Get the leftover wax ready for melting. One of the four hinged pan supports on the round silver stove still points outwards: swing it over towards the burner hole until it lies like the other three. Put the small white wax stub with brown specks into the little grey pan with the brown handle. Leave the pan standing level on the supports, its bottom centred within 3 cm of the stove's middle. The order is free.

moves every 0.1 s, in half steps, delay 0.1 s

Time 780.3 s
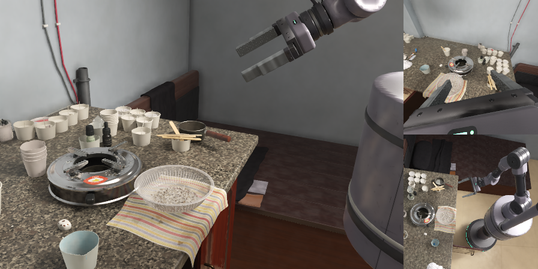C523 R523545458417555511497476597110e584429437

hold
R490508501498502500500
R472520501496504500460
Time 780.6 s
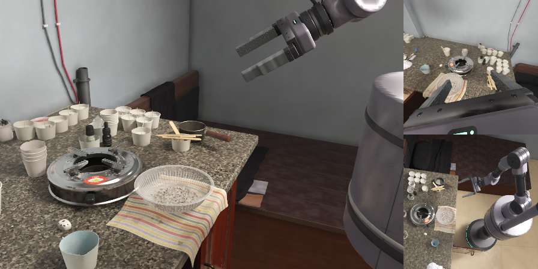C523 R522545458417555511497476597110e584429437

R448534502496506498460
R428546505494508499460
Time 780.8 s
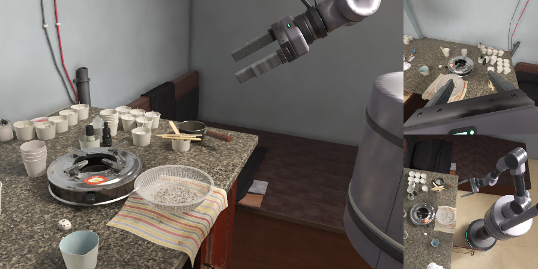C523 R517549458418555512499478598074e578432439

R418554504492510499460
R414560504490512499460
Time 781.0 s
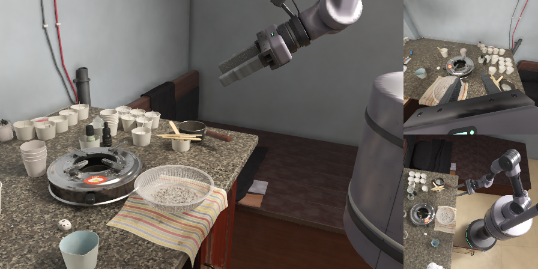C523 R510553459418556512501481598045e574435439

R412560505490512499466
R410560505492512499500
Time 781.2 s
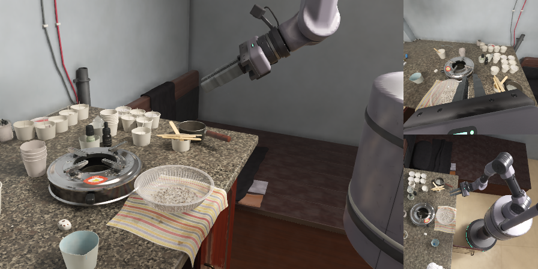C523 R500560459419557513505485599005e566441440

R410560507492512499500
R412560505492512499500
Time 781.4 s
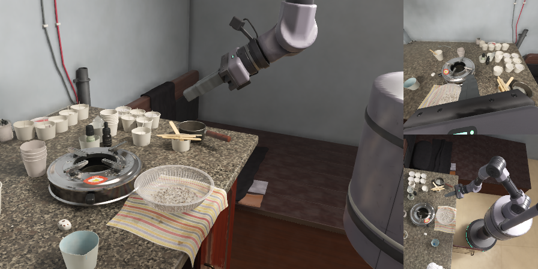C523 R490567460419557514509488599000e557447440

R412560505492512499500
R412560505490512499500
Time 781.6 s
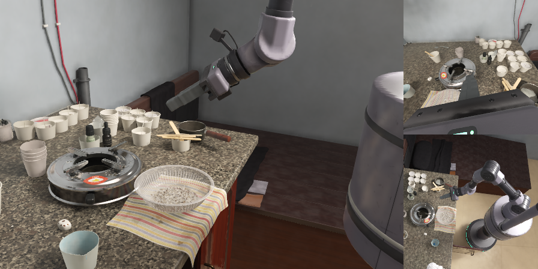C523 R478575461420558516514493599000e547458438

R414558504492512499500
R416554506492512501500
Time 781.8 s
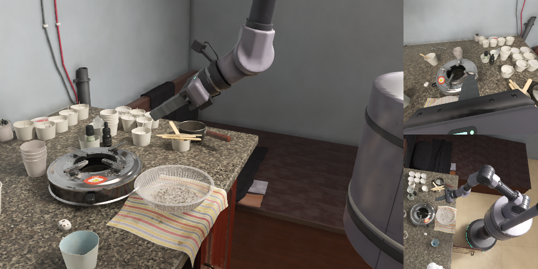C523 R469582462421559517518496598000e541465436

R432544504494510501500
R452532502496508498500
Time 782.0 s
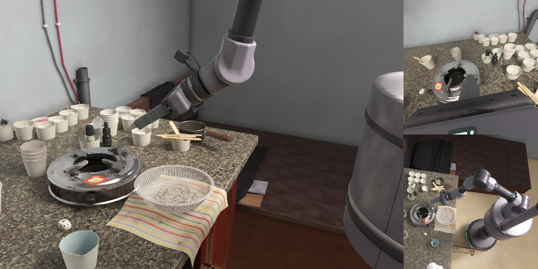C523 R461587462422559518521499598000e537472434

R472518501
R488506501
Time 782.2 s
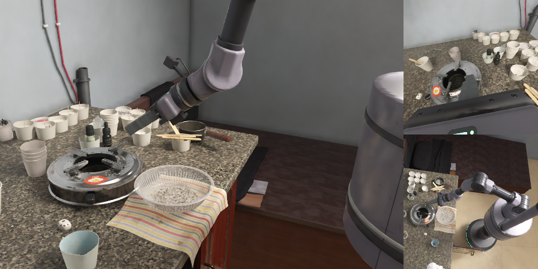C523 R458589462422560518523500597000e536474433

R498500500500502500500
hold
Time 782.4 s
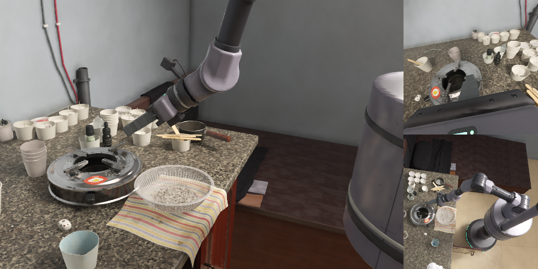C523 R457589462422560519523500597000e535475432

R500500500
R498512504
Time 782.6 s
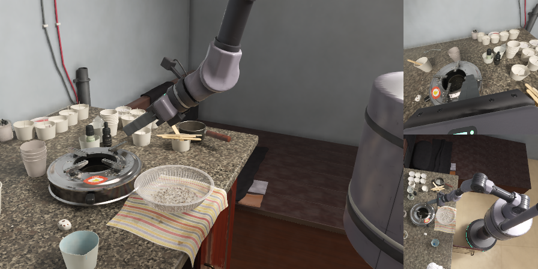C523 R457589462422560519524500597000e535475432

R497530508
R495542513
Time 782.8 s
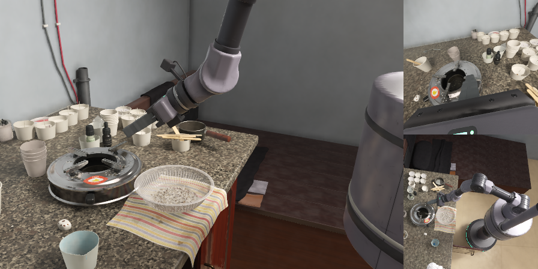C523 R457591463422560519524500597000e535476433

R494548515
R486536520
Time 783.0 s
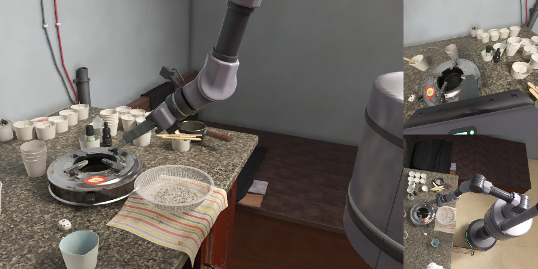C523 R456598465422560519524500597000e534483434

R475516529
R465504528
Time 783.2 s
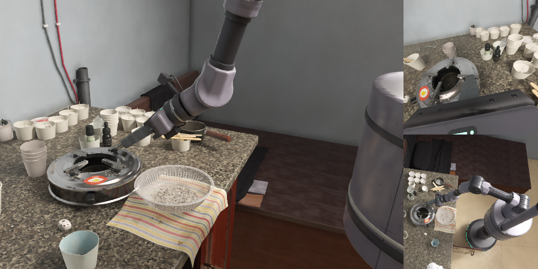C523 R453600468422560519524500597000e534487435

R458500521
R455498507
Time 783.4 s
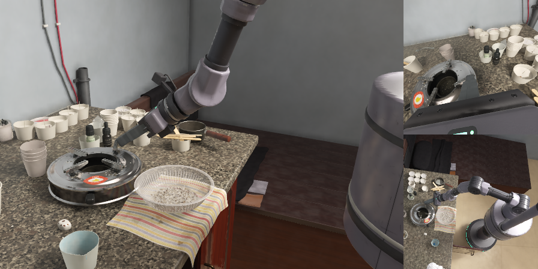C523 R448600470422560519523500597000e534489435

R455498495
R461498480500500502500
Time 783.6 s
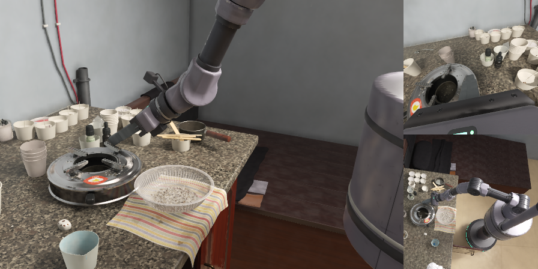C523 R444600470422560519524500597000e533492433

R468500468
R482500464
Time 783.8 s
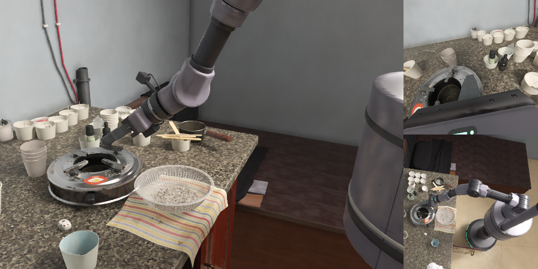C523 R440600467422560518523501597000e531493431

R494500464
R503500471
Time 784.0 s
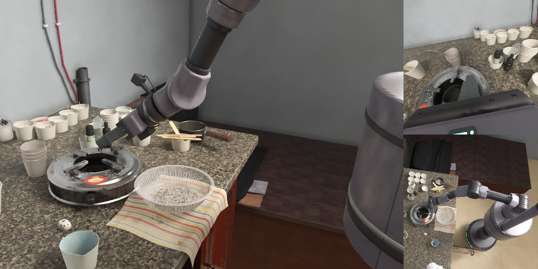C523 R439600463422560519524500597000e530492429

R505500475
R504500483
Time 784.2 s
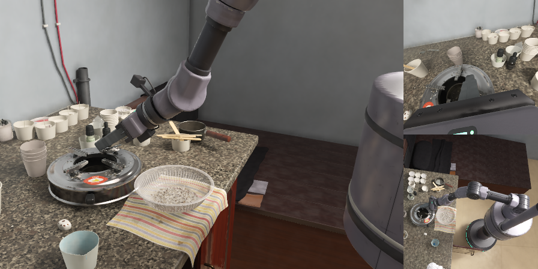C523 R440600461422560519524500597000e529491428

hold
hold
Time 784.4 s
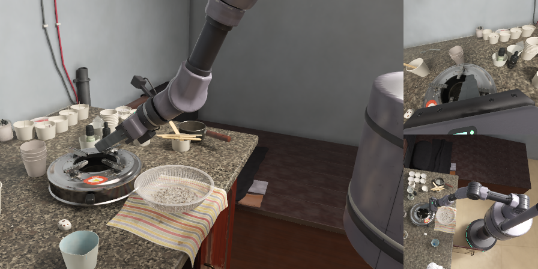C523 R440600459422560519524500597000e529490427

R500498500
R496482500
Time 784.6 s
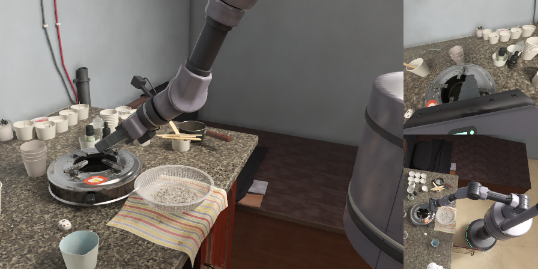C523 R440599459422560519523500597000e529490427

R492464499
R490452485500496500500
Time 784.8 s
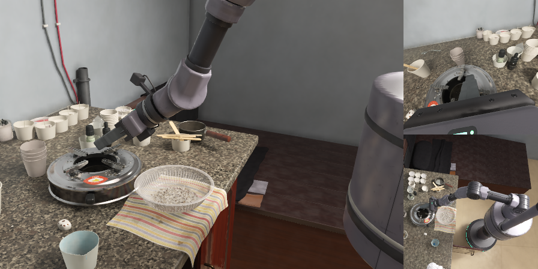C523 R439596459422560519524500597000e529487427

R490450463500492498540
R494468432500488498540
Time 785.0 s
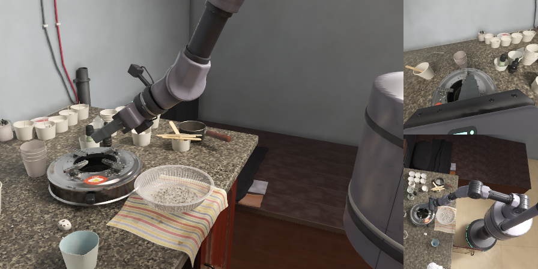C523 R438591457422560517522500598000e529484426

R499490407500484500540
R500502397500482500540
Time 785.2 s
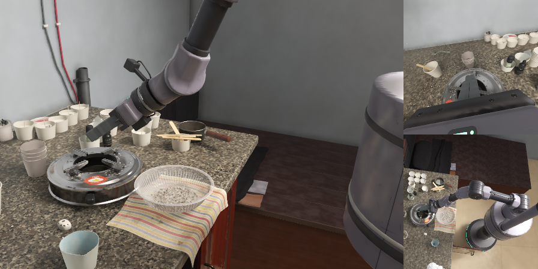C523 R438589446421560512515500599021e528478421

R500504395500480500529
R501504393498480500500
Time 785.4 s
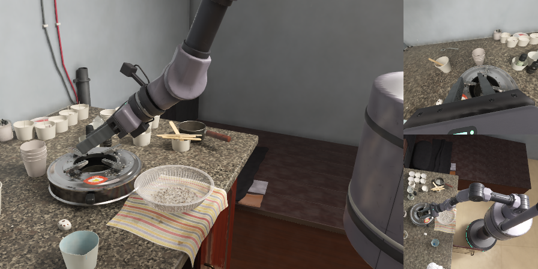C523 R438589434420560507509499600050e526477416

R501506395498480500500
R502518403500482498500
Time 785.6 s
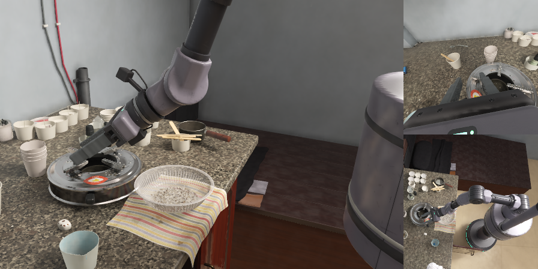C523 R438589426420560503503500600050e525476414

R501530411500486498500
R501544425498490500500
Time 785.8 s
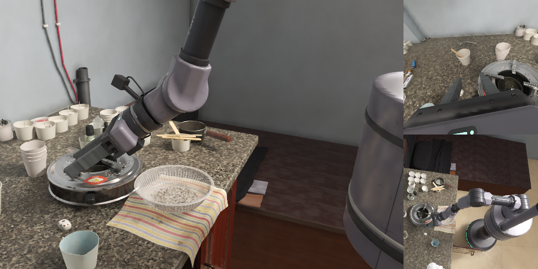C523 R438592416421561498497500600050e524477409

R501550441
R501548462500496500500
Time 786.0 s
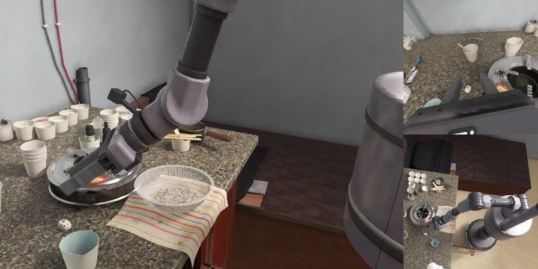C523 R438597408421561496494500600050e522480405

R501536476
R503520490
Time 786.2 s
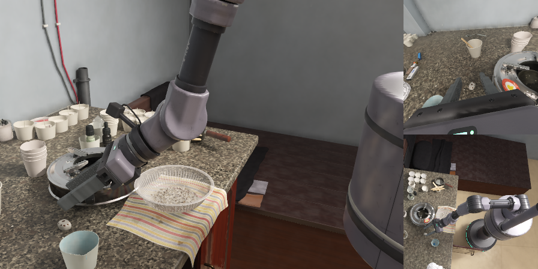C523 R438602404421561495493500600050e521485403

hold
hold
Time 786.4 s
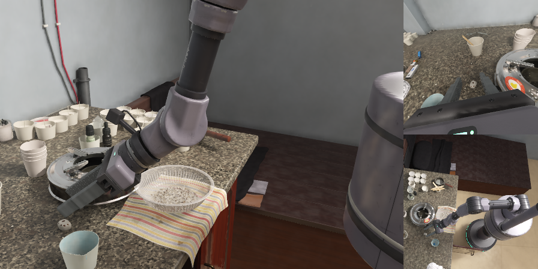C523 R438603404421561495493500600050e520487402

R500500500
R498502500500500500488
R494516499
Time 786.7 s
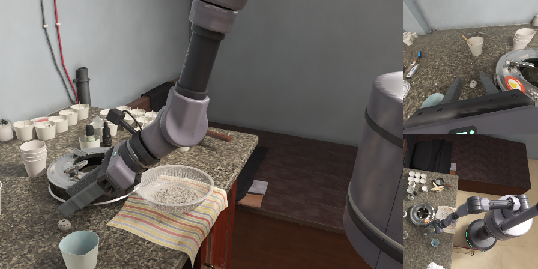C523 R438603404421561495493500600050e520487402

R488530499
R484536500
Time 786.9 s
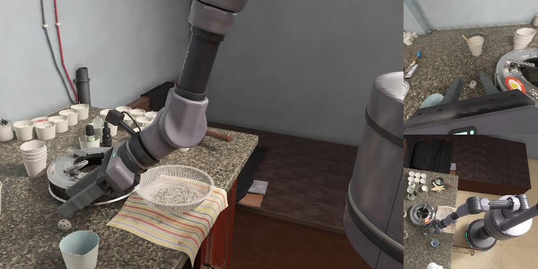C523 R437605404421561495493500600050e520491402

R486538500
R490534499
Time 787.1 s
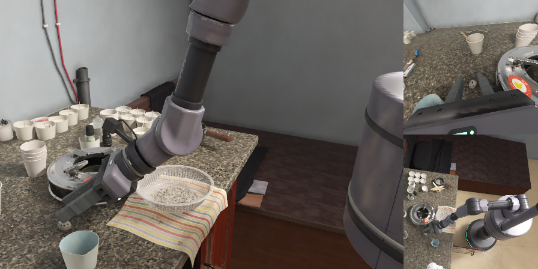C523 R435610404421561494493500600038e520496402

R494526499
R498514498
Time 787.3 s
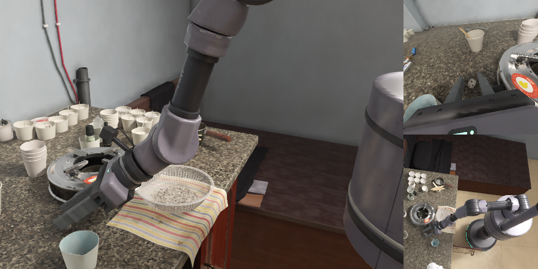C523 R434613403421561495493500600038e520499401

hold
R500500500
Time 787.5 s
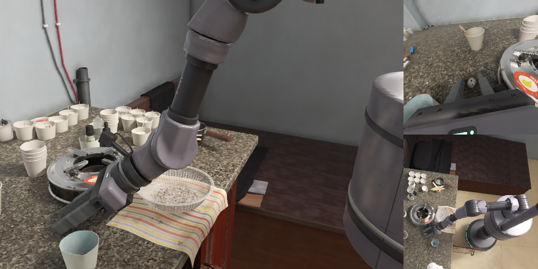C523 R434614403421561495493500600038e520500401

R500500500498500500462
hold
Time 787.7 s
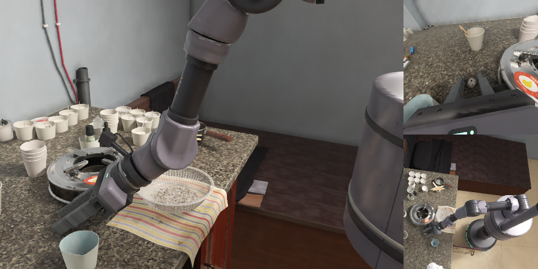C523 R434614403421561495493500600038e520500401

R500500500500500500500
hold
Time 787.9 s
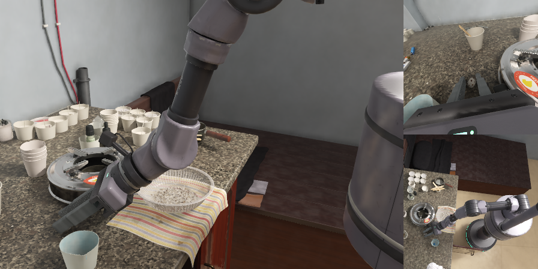C523 R434614403421560494493501600024e520500401

hold
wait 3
R500480500
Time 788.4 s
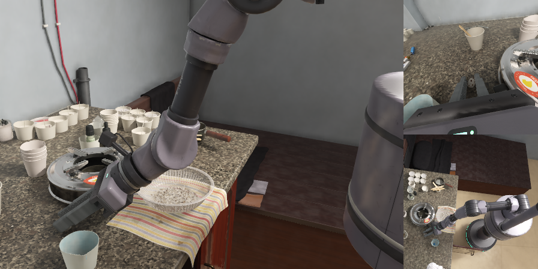C523 R434614403421560494493500600024e520500401

R500456500
R500430502
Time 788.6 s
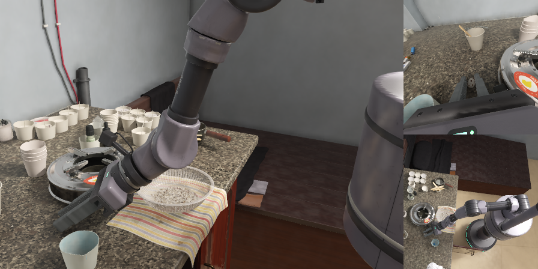C523 R434611403420560494493500600024e520495401

R501414508
R511414527500504496500
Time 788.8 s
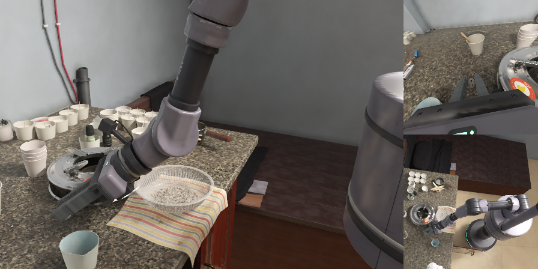C523 R434605403420560495493500600024e520491401

R524426549497510494500
R539454576497514490500
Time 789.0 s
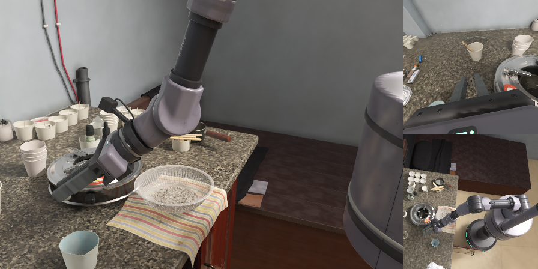C523 R436596406421561495495500600024e521481403

R547480593497516488500
R550496601497518488500
